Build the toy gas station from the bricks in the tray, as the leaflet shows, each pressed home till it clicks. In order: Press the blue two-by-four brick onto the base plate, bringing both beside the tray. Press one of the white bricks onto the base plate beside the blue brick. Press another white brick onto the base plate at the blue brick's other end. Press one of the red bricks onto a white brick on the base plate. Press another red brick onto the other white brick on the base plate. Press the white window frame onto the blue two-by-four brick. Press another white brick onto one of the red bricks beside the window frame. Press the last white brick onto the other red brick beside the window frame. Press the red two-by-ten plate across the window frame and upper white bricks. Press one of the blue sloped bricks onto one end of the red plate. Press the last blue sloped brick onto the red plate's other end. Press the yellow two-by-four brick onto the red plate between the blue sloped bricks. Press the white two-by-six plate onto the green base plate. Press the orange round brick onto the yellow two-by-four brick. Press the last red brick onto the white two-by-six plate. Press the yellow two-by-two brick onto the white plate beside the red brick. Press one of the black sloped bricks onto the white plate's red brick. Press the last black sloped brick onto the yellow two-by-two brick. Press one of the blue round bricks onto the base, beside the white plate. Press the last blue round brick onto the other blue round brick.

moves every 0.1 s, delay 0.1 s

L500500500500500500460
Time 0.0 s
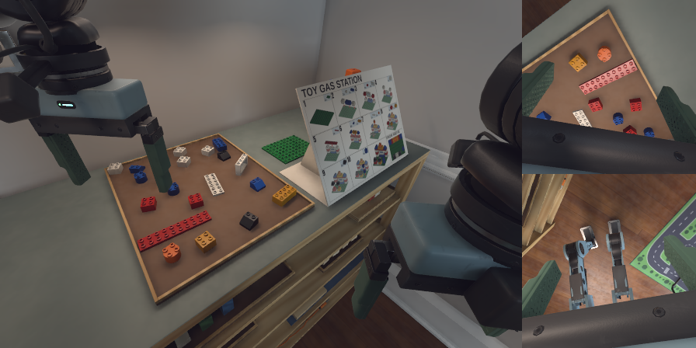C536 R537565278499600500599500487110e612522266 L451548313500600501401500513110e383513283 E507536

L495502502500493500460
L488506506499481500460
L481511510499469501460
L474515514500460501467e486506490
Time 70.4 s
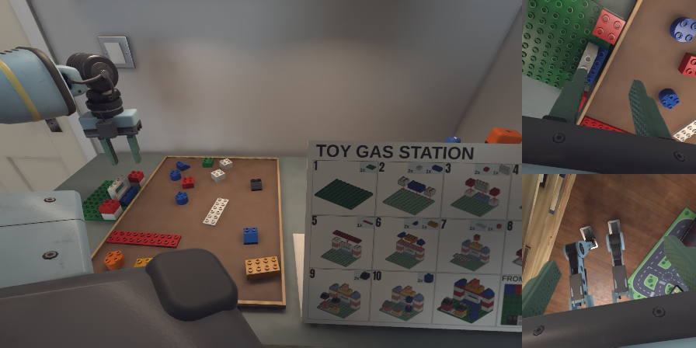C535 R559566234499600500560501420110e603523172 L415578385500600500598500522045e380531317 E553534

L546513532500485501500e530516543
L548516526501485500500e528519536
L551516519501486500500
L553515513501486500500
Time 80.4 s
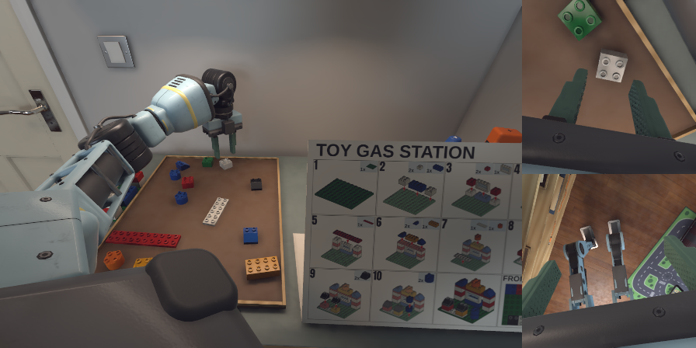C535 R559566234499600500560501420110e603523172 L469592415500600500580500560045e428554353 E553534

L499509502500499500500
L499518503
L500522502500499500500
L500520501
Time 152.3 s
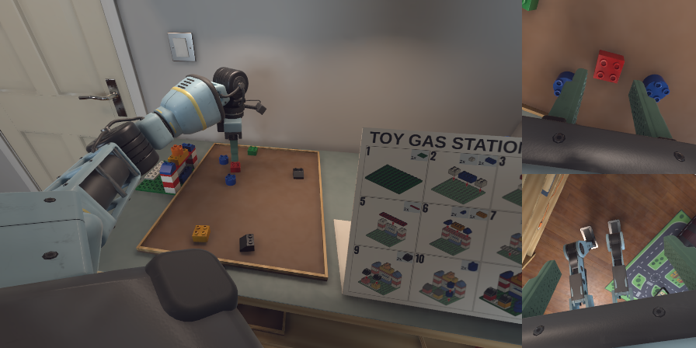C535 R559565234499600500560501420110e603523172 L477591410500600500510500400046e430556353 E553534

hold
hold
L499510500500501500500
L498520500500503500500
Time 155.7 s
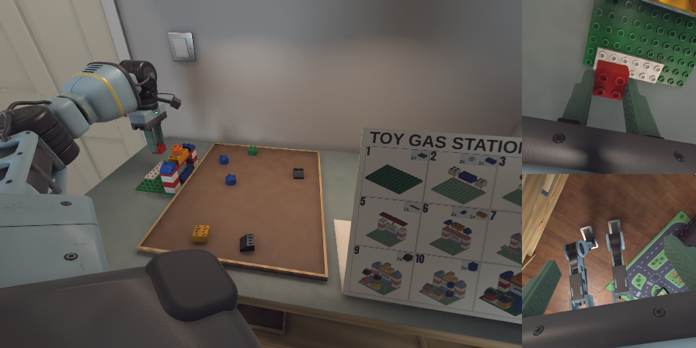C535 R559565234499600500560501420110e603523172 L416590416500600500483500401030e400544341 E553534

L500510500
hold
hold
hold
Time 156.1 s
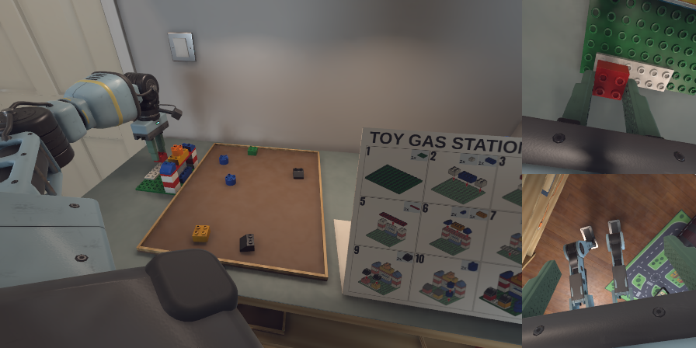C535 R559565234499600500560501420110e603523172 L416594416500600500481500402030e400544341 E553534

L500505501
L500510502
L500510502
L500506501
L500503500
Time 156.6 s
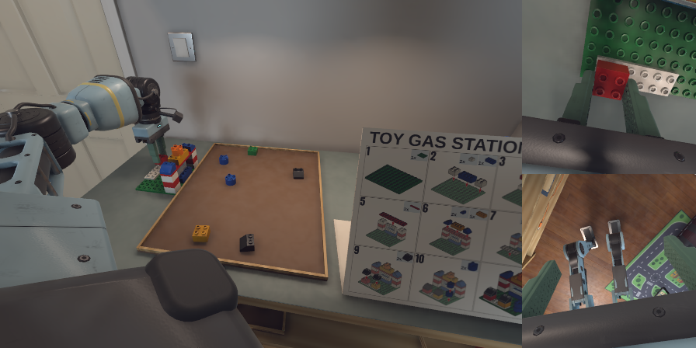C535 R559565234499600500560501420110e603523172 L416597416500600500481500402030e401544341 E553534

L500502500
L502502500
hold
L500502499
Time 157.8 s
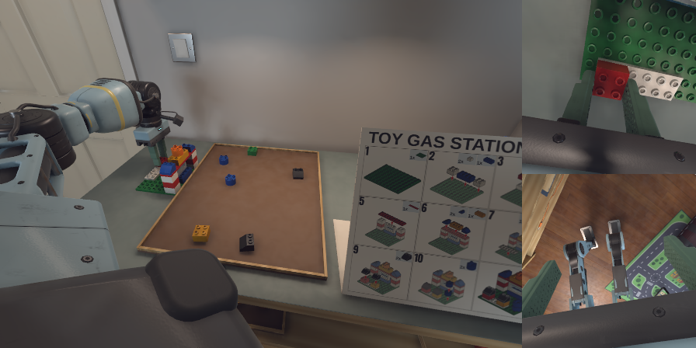C535 R559565234499600500560501420110e603523173 L416599417500600500481500402030e400544341 E553534

hold
hold
L500500500500500500500
hold
hold
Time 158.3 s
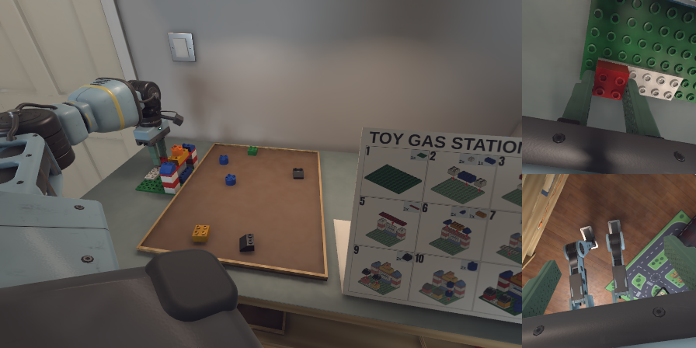C535 R559565234499600500560501420110e603523172 L416599416500600500481500402030e400544341 E553534

hold
L500500500500500500510
hold
hold
hold
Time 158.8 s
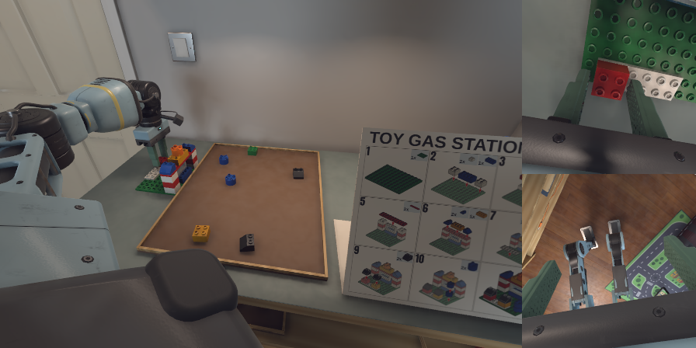C535 R559565234499600500560501420110e603523172 L416599416500600500481500402040e401544341 E553534

L500495500
L500484499500499500500
L501474492500498500505
L502469476500498500500
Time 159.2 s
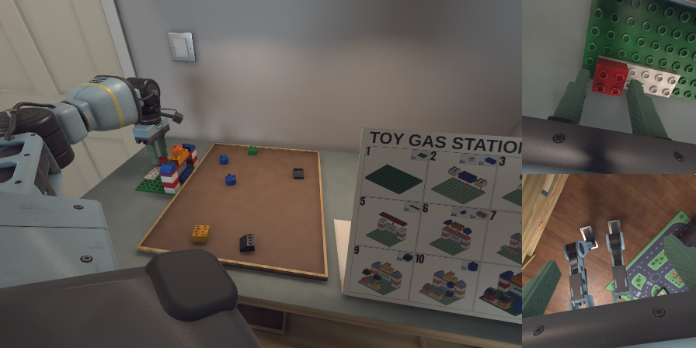C535 R559565234499600500560501420110e603523172 L416594416500600500482500402040e399543340 E553534

L502472459500498500500
L502484447500498499500e463472461
L504495441499498499500
L507501437499497499500
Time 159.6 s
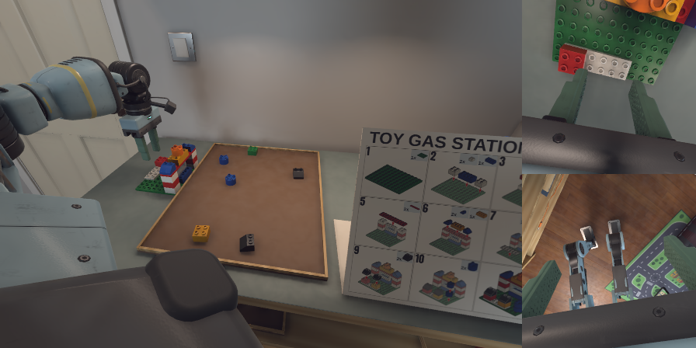C535 R559565234499600500560501420110e603523172 L417585398500600501485501401045e385531324 E553534

L512502436
L521501438499498499500e482487465
L529501442499497499500e489492475
L538502448e495495487
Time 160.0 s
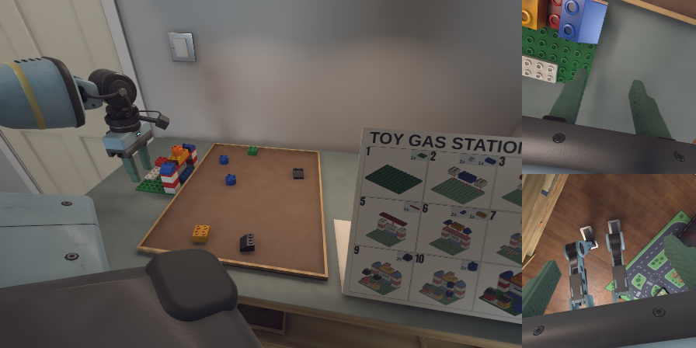C535 R559565234499600500560501420110e603523173 L424586371500600501488501401045e376524309 E553534

L546502454499498499500e502498501
L553501461499497500500e508502516
L556502466e514507529
L556503469499498499500e519511536
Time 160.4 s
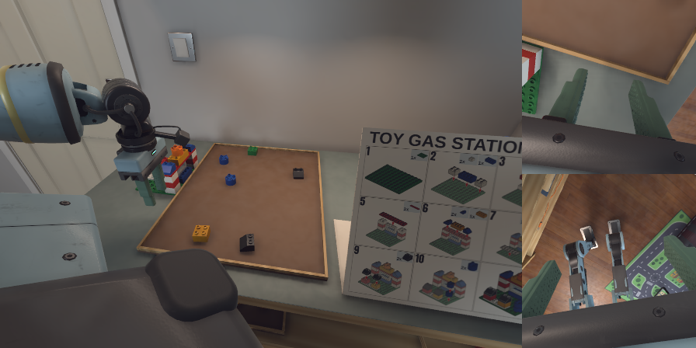C535 R559565234499600500560500420110e603523172 L443586352499600501492501400045e379525314 E553534

L551505473499498499500e521515538
L538509479499498500500e521516533
L525512487e515514523
L512508494
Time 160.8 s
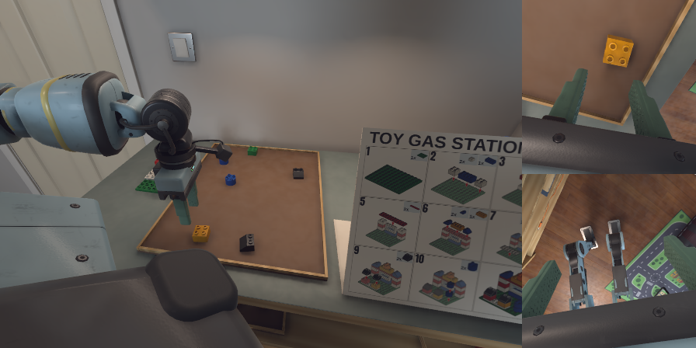C535 R559565234499600500560500420110e603523172 L462589342499600500495500400045e388531328 E553534

L504503498500500499500
hold
hold
L499511501
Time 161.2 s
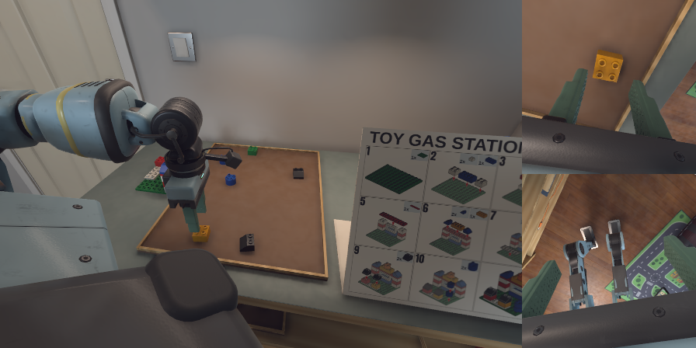C535 R559565234499600500560501420110e603523172 L464590341500600500495500400045e388531328 E553534

L498522501
L498524501500499500500
L499520501
L500513500500500500500
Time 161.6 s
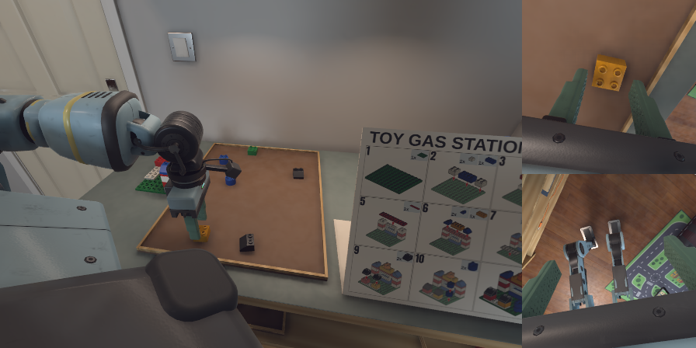C535 R559565234499600500560501420110e603523172 L464598341500600500496500400045e389531329 E553534

hold
L500501500
L500501500500500500460
L500501500500500500460
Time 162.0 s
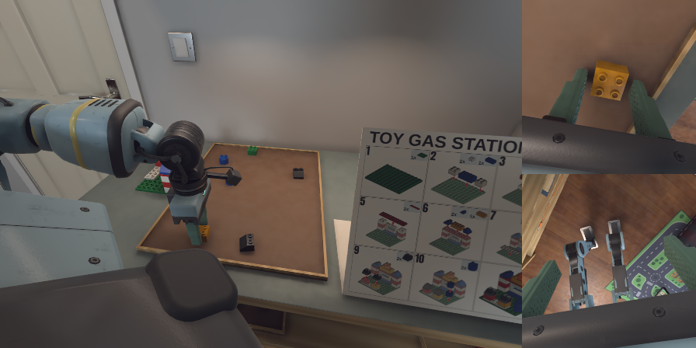C535 R559565234499600500560501420110e603523172 L464601341500600500496500400045e389531329 E553534

L500500500500500500460
L500500500
hold
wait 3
L497489501
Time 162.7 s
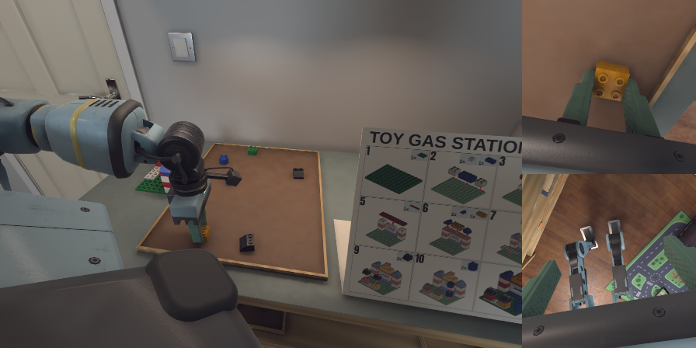C535 R559565234499600500560501420110e603523172 L464601341500600500496500400030e389531329 E553534

L491479503
L474481508
L458489512500501500500e476480461
L448495515500502500500e475482455
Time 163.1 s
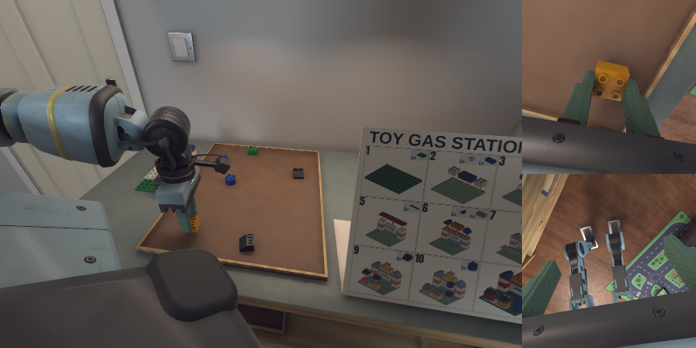C535 R559565234499600500560501420110e603523172 L453594344500600500495500400030e382525319 E553534

L444497518500503500500e479485456
L445498522500503500500e485490464
L449498527500503500500e490496476
L454498536500503501500e496501492
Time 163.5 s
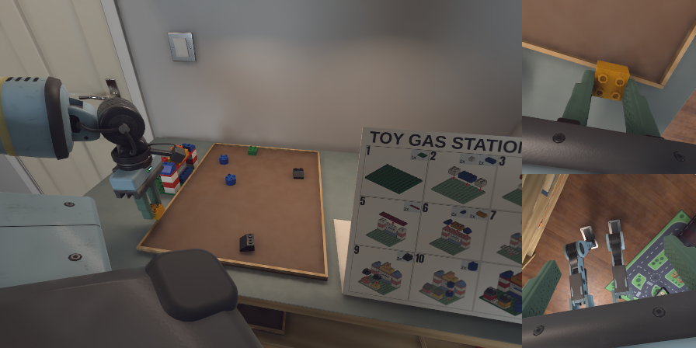C535 R559565234499600500560501420110e603523172 L430593354501600500491500400030e375521303 E553534

L461499543500503501500e501505507
L471499550e506508520
L479499555501502501500e511511530
L487499558501503501500e516515537
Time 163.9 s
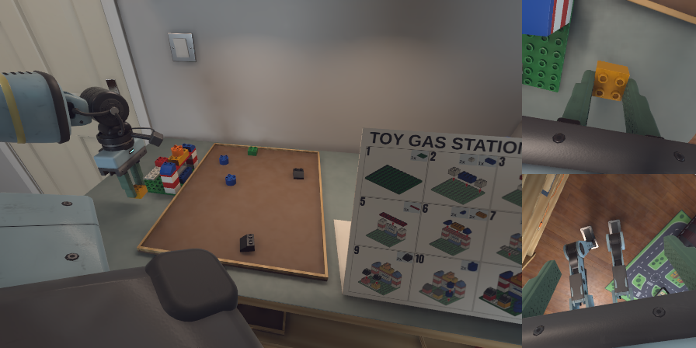C535 R559565234499600500560501420110e603523172 L417592375500600500488500401030e377524310 E553534

L491499558501503501500
L494500551501503501500
L496502543501503501500
L498505529500503500500
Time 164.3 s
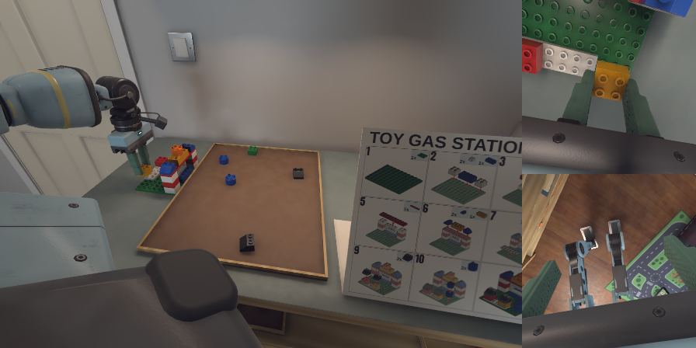C535 R559565234499600500560501420110e603523172 L413592397500600500483500401030e385531325 E553534

L500508516
hold
L501502502
hold
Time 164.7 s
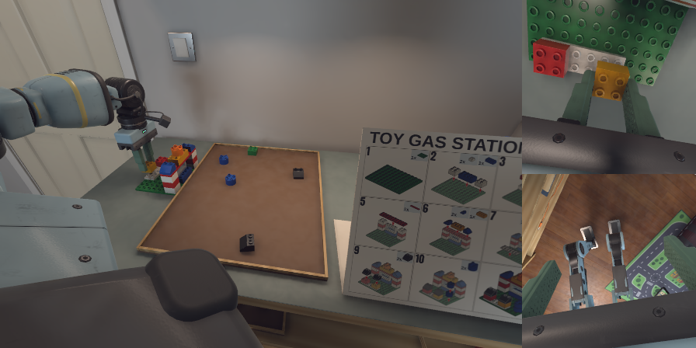C535 R559565234499600500560501420110e603523172 L413594401500600500482500402030e388533328 E553534

hold
L502505500500501500500
L503510499
L502510499
L500506500
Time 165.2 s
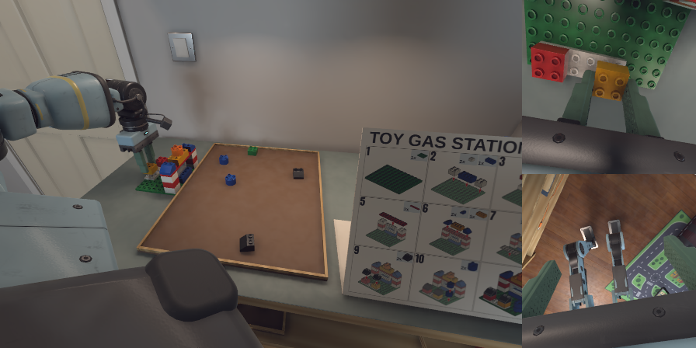C535 R559565234499600500560501420110e603523172 L413597401500600500481500402030e388533329 E553534

L500504500
hold
L502502500
L502502499
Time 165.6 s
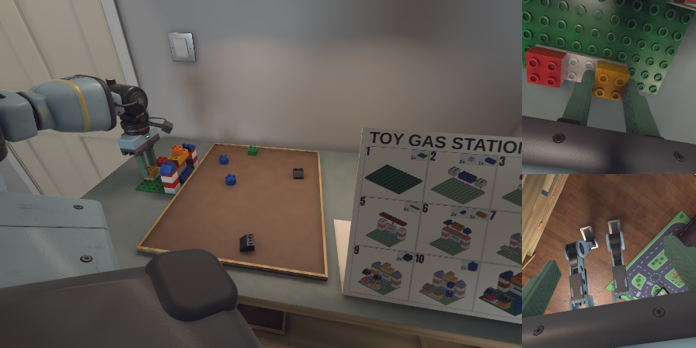C535 R559565234499600500560501420110e603523172 L413598401500600500481500402030e388534329 E553534

L500502499
L497503499
L497504501
L499506503
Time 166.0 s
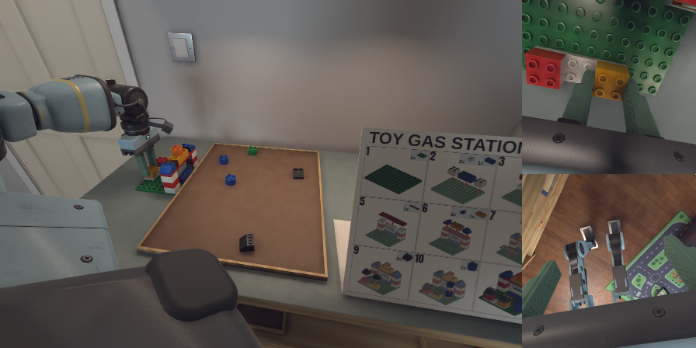C535 R559565234499600500560501420110e603523172 L413598401500600500481500402030e388533329 E553534

L500510502
L500513500
L500510500
L500507500
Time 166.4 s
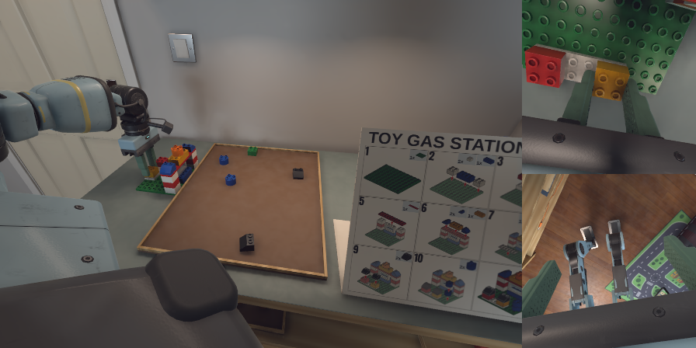C535 R559566235499600500560501420110e603523173 L413598401500600501481501402030e388534330 E553534

L500506500
hold
hold
L500500500
L500495500
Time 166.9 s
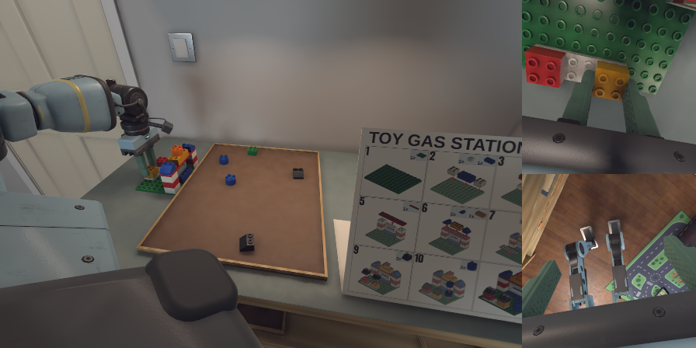C535 R559565234499600500560501420110e603523172 L413598401500600500481500402030e388533329 E553534

L500493500
L501495500
hold
hold
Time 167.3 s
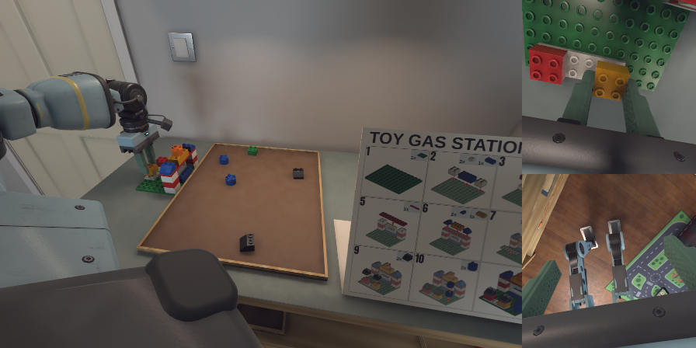C535 R559565234499600500560501420110e603523172 L414596401500600500481500402030e388533329 E553534

hold
L499501500e499504500
L499503500
L499505500
L500505500
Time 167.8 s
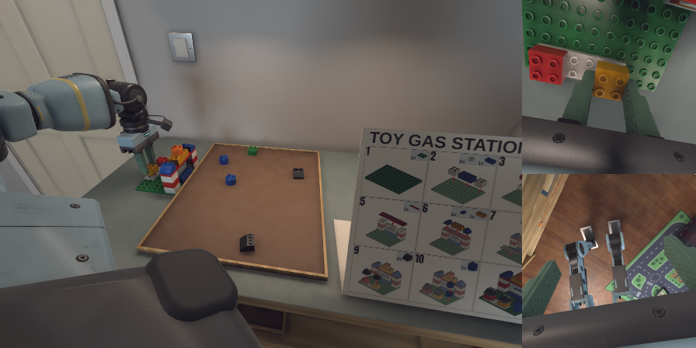C535 R559565234499600500560501420110e603523172 L413597401500600500481500402030e388534329 E553534

L500503500
L500502500
L501502500
L502502500
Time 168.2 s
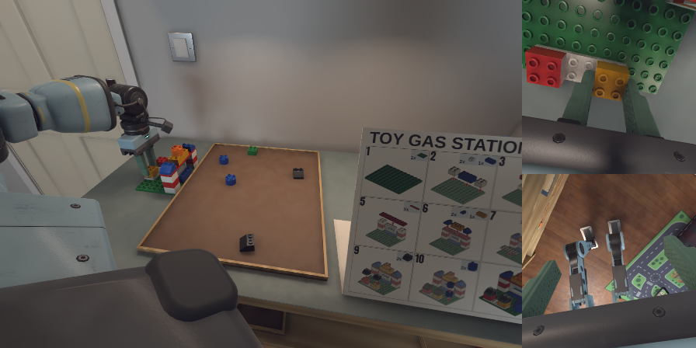C535 R559565234499600500560501420110e603523172 L413598401500600500481500402030e388534329 E553534

L500503499500501500500
L498504499
L498505501
L499507503
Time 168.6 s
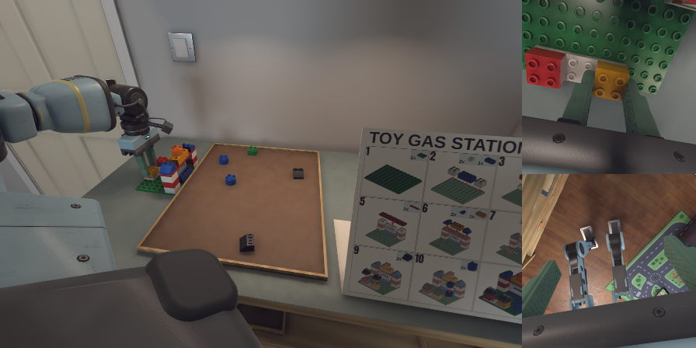C535 R559565234499600500560501420110e603523173 L413598401500600500480500402030e388534329 E553534

L499511502
L500514500
L500511500
L500507500
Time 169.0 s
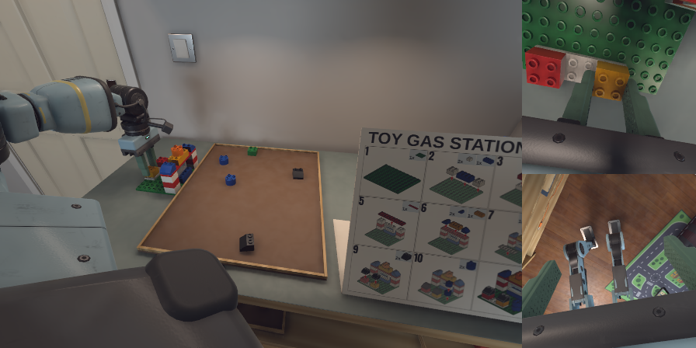C535 R559566235499600500560501420110e603523173 L413598402500600501481501402030e388534330 E553534

hold
L499506500
hold
hold
L500501500
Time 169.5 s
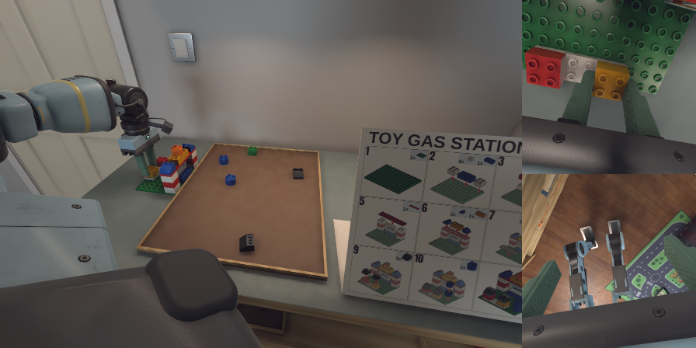C535 R559565234499600500560501420110e603523173 L413598401500600500480500402030e388534329 E553534

L500496500
L500494500
L500495500
L500498500
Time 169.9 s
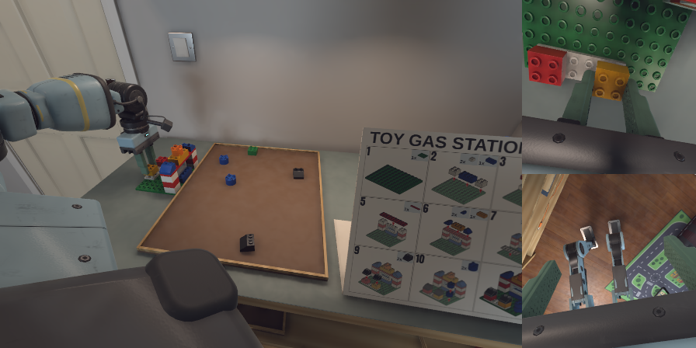C535 R559565234499600500560501420110e603523172 L413596401500600500480500402030e388534329 E553534

hold
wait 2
L500501500
L499503500
L499504500
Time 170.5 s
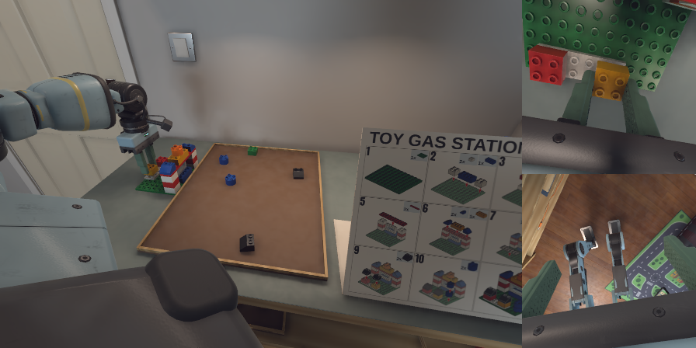C535 R559565234499600500560501420110e603523172 L413597401500600500480500402030e388534329 E553534

L500504500
L500503500
L500503500
L501502500
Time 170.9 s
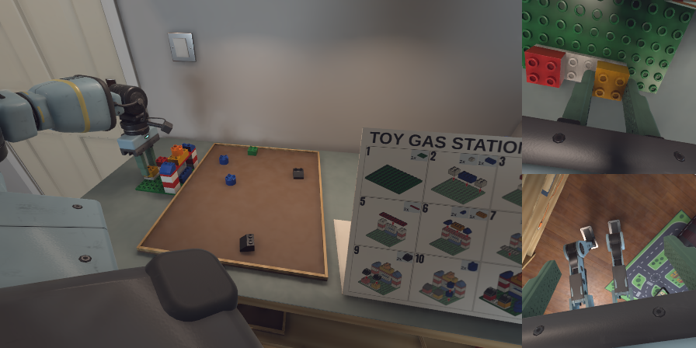C535 R559565234499600500560501420110e603523172 L413598401500600500480500402030e388534329 E553534

L502502500
L501502499
L498503499
L498504501
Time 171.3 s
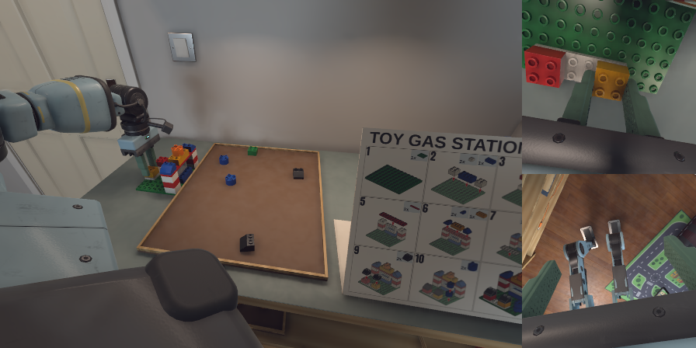C535 R559565234499600500560501420110e603523172 L413598401500600500480501402030e388534329 E553534

L498506503
L499510502
L500512500
L500507499
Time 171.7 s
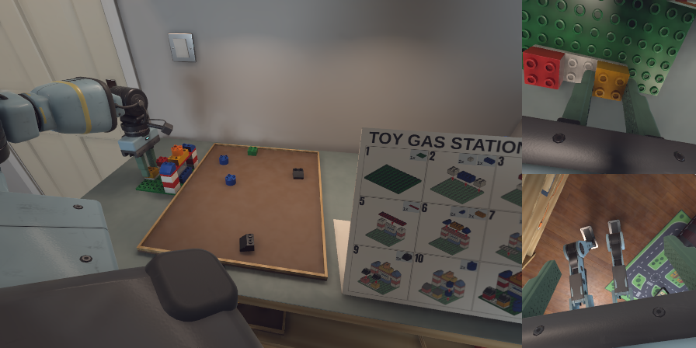C535 R559565234499600500560501420110e603523173 L413599402500600500480500402030e388534330 E553534

L500503499
hold
hold
hold
L500500500500500500500
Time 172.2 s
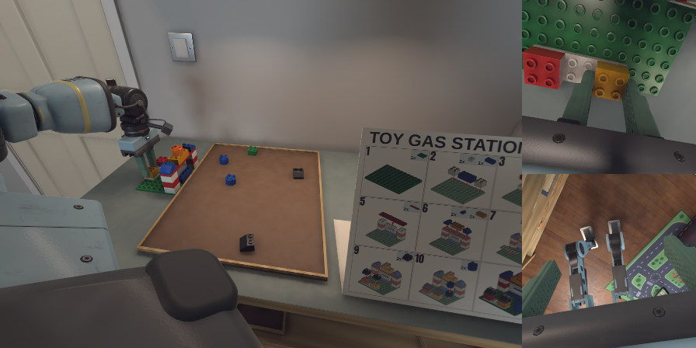C535 R559565234499600500560501420110e603523172 L413599401500600500480500402030e388534329 E553534

hold
hold
hold
L500500500500500500510
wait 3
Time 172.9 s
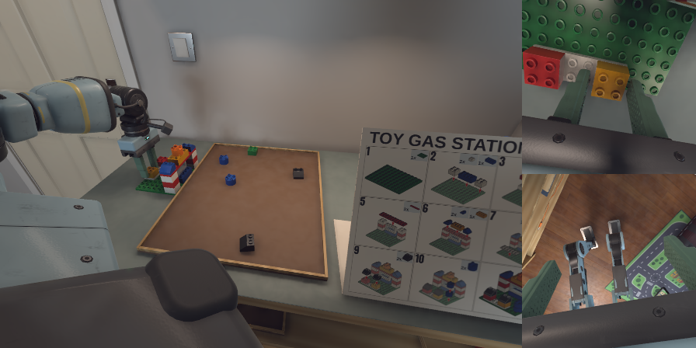C535 R559565234499600500560501420110e603523172 L413599401500600500480500402040e388534329 E553534

L500496499
L501485497500499500500
L502478488500497500505
L505480470500496500500
L509486454500496500500
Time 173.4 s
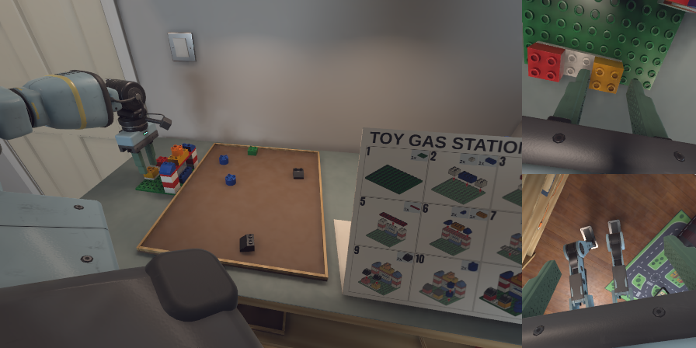C535 R559565234499600500560500420110e603523172 L414593397500600500483500401045e385529324 E553534

L512493444500496500500e479482463
L518498442499496500500e482486465
L527501445499496499500e488488472
L536501451499496499500e495491484
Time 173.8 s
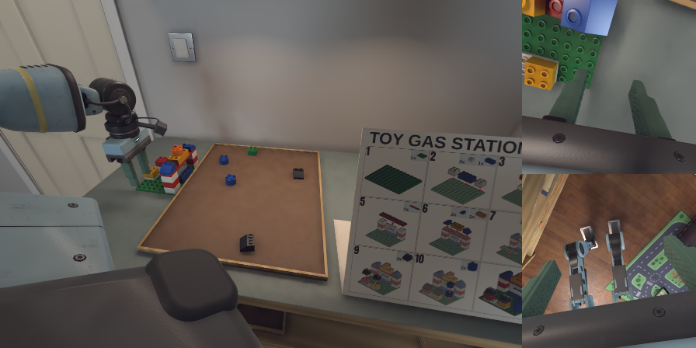C535 R559565234499600500560501420110e603523172 L420590374500600501489501401045e377522309 E553534

L544500458499496500500e500495497
L549501463499496500500e505500510
L554501468499496500500e510505522
L556501473500496499500e516510531
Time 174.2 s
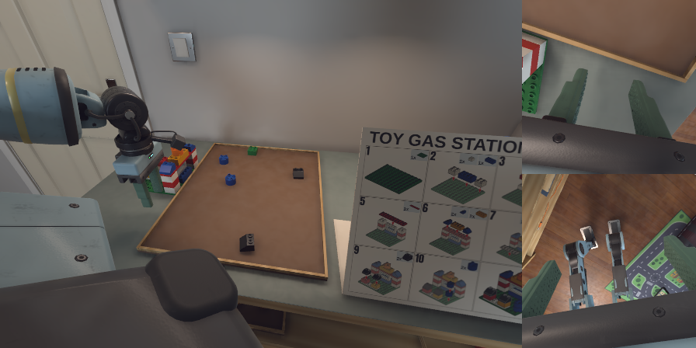C535 R559565234499600500560501420110e603523172 L439590356499600500495500400045e379522313 E553534

L557501476500496499500e522517539
L558501477499496500500
L558501478499496500500
L557501478500496500500
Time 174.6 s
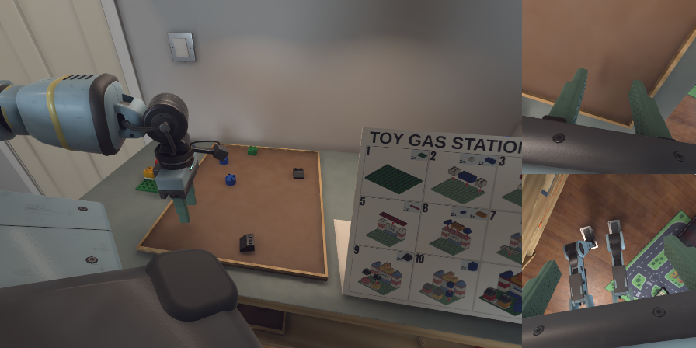C535 R559565234499600500560500420110e603523172 L464591345499600500501500400045e391532332 E553534

L555500479500496499500
L549500481500496499500
L540500484500497500500
L528500489e539527516
